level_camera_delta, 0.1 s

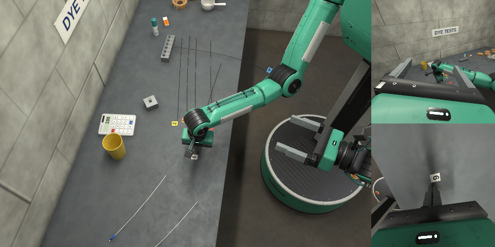R -12 1098 537, 0 100 0, -99 0 17, 2. L 223 711 388, -86 7 50, 50 28 82, 110. Camera 1963, -5 86 51, 100 6 0

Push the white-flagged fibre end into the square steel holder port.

R499500500500500500510 L500500500500500500500
